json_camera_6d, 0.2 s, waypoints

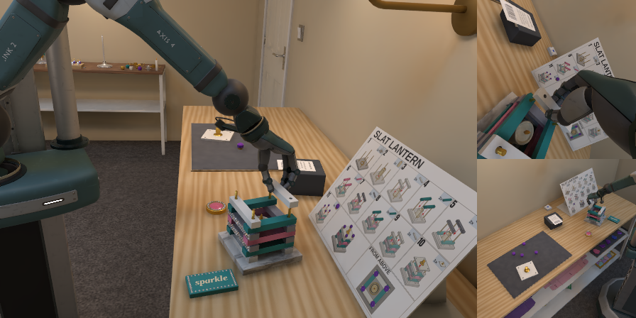R 90 61 864, 5 98 19, 91 -12 40, 17, tips 15 30 124, 21 62 125, 4 62 125. Base. Camera 545, 5 -92 -39
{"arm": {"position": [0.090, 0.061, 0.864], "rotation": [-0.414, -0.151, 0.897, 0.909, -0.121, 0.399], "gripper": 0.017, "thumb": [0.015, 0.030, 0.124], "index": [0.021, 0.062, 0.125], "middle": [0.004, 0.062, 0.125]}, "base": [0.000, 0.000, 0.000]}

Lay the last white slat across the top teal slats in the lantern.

{"arm": {"position": [0.090, 0.066, 0.866], "rotation": [-0.414, -0.150, 0.898, 0.909, -0.120, 0.399], "gripper": 0.002, "thumb": [0.016, 0.047, 0.119], "index": [0.020, 0.052, 0.122], "middle": [0.005, 0.055, 0.122]}, "base": [0.000, 0.000, 0.000]}
